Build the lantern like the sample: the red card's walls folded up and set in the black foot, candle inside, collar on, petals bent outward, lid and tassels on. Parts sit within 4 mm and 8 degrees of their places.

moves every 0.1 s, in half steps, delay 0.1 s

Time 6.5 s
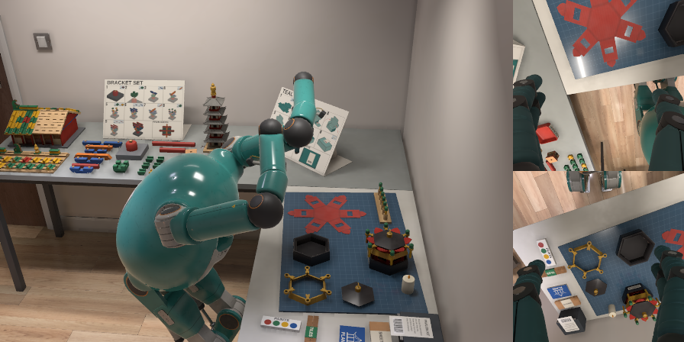C530 R506736625500600500535500594126t500425646i512574647m488574647e501700553 L538736720500600500464500407126t500575645i512426647m488426647e528692648

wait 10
B500500505
B502499517
B504499534
B505498549
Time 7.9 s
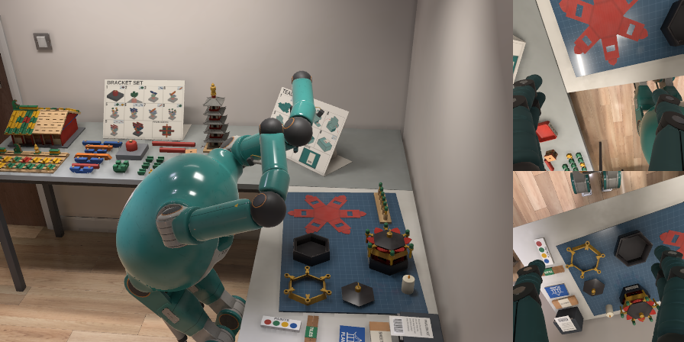C530 R508736627500600500531500595126t500425646i512574647m488574647e506700556 L534736724500600500468500405126t500575645i512426647m488426647e529692652

B506498560
B507498567
B507498569
B506498566
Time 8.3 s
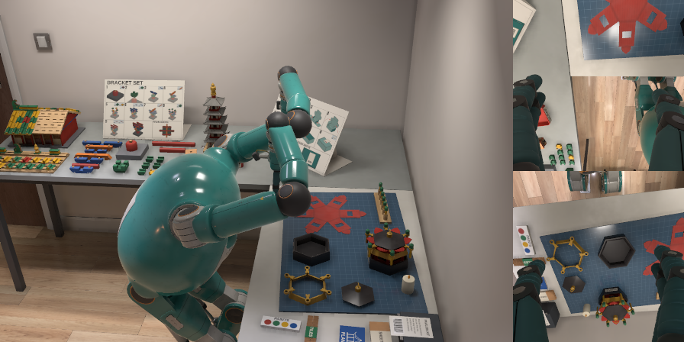C530 R513736640500600500512501599126t500425646i512574647m488574647e525700569 L520736740500600500487500401126t500575645i512426647m488426647e528692668

B505498558
B505499545
B503499530
B501499514
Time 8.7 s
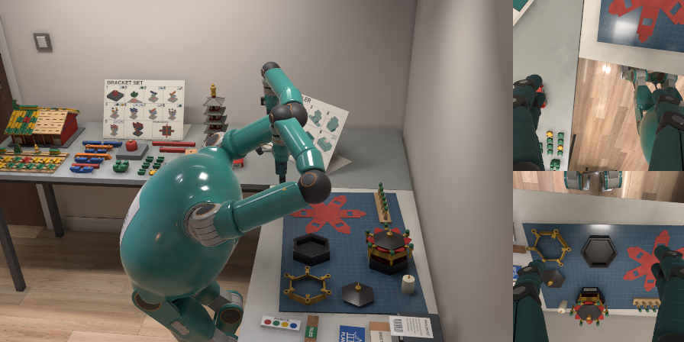C530 R515736650500600499498501600126t500425646i512574647m488574647e537700582 L508736750500600500501500400126t500575645i512426647m488426647e526692680

hold
hold
hold
hold
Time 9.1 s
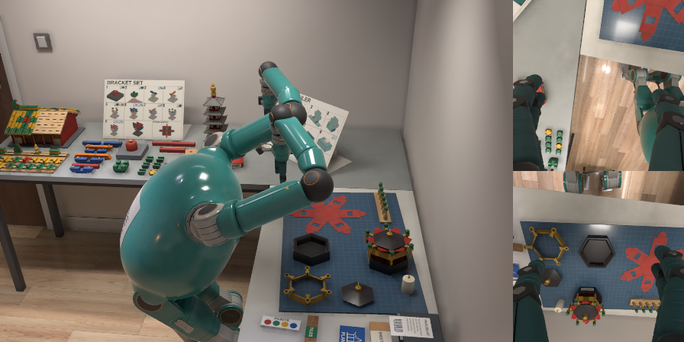C530 R514736650500600500497500600126t500425646i512574647m488574647e537700582 L508736750500600500501500400126t500575645i512426647m488426647e526692680

hold
hold
B499498502
B498492510
B496484521
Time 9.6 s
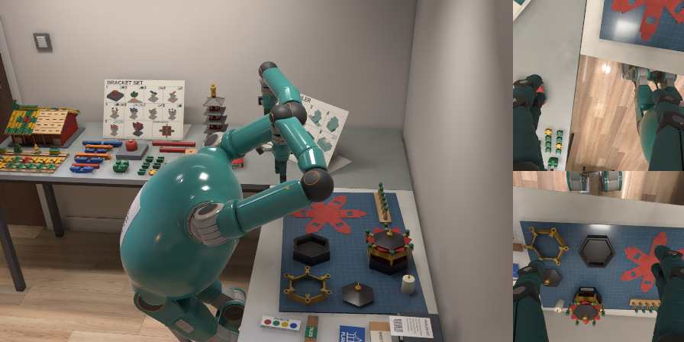C530 R514736650500600499496501600126t500425646i512574647m488574647e537700582 L506736750500600500503500400126t500575645i512426647m488426647e525692680

B495478528
B494478527
B496484520
hold
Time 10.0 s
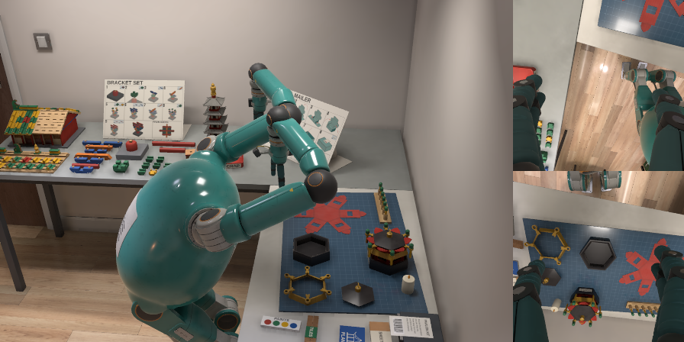C530 R512736646500600500489500599126t500425646i512574647m488574647e540700581 L496736745500600500510500400126t500575645i512426647m488426647e521692678

hold
hold
hold
hold
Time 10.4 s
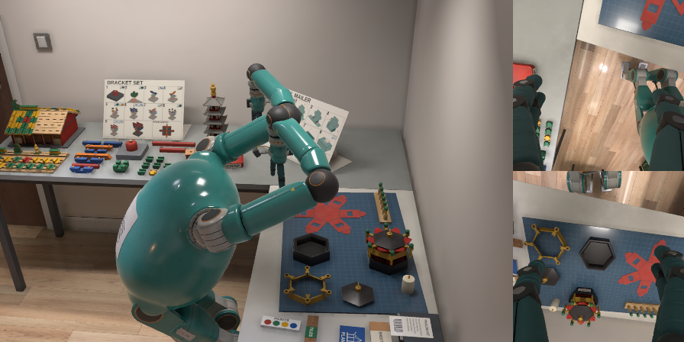C530 R512736647500600499489500599126t500425646i512574647m488574647e540700581 L496736746500600500510500401126t500575645i512426647m488426647e521692678

hold
hold
hold
B499497504
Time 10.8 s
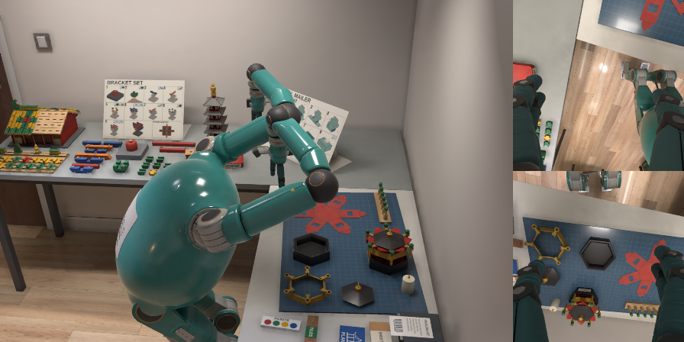C530 R512736647500600500489500599126t500425646i512574647m488574647e540700581 L496736746500600500510500401126t500575645i512426647m488426647e521692678

B497490513
B494482523
B493478528
B493480526
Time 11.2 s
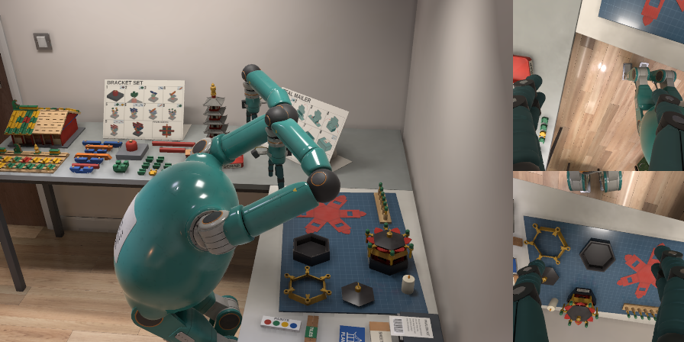C530 R510736645500600499483501599126t500425646i512574647m488574647e542700580 L488736743500600500516500401126t500575645i512426647m488426647e517692676

B496487517
hold
hold
hold
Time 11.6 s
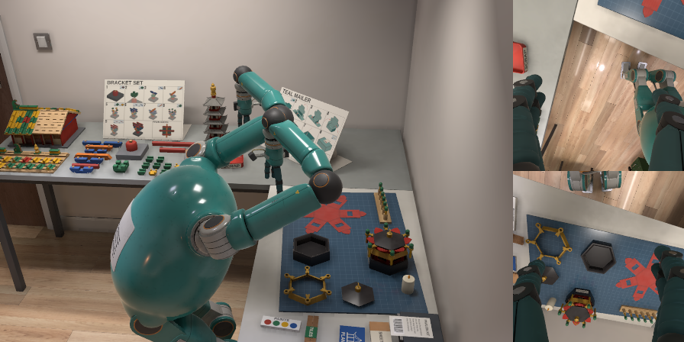C530 R509736643500600500480500598126t500425646i512574647m488574647e543700580 L485736741500600500519500402126t500575645i512426647m488426647e515692675

hold
hold
hold
hold
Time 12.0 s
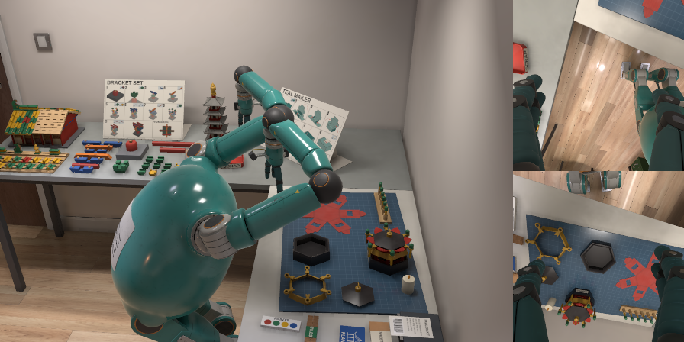C530 R509736644500600500480500598126t500425646i512574647m488574647e543700580 L485736741500600500519500402126t500575645i512426647m488426647e515692675

hold
B498496510
B495490527
B492484543
B491481551
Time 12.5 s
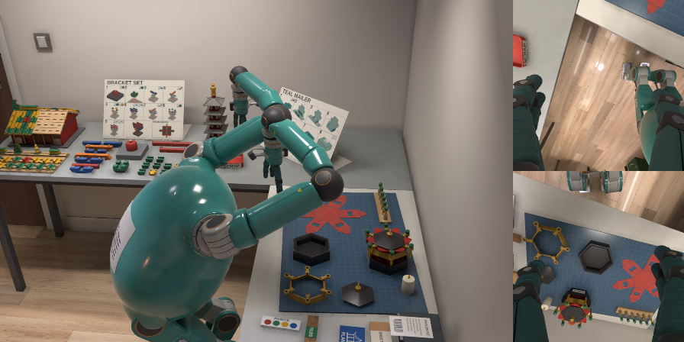C530 R506736645500600499473501596126t500425646i512574647m488574647e545700584 L476736741500600500525500403126t500575645i512426647m488426647e510692677

B491482548
B494487536
B497494516
hold
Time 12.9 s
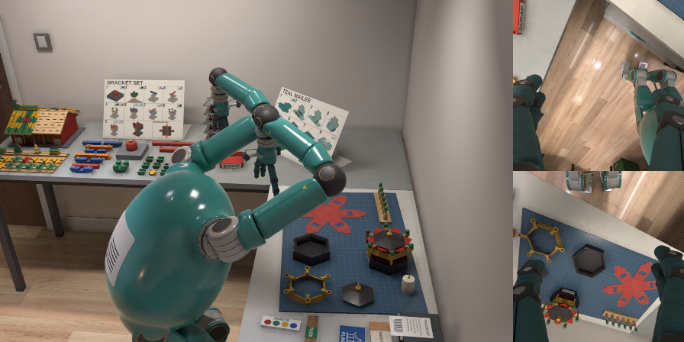C530 R502736645500600500463500593126t500425646i512574647m488574647e547700589 L461736737500600500536500407126t500575645i512426647m488426647e503692678

hold
hold
hold
hold
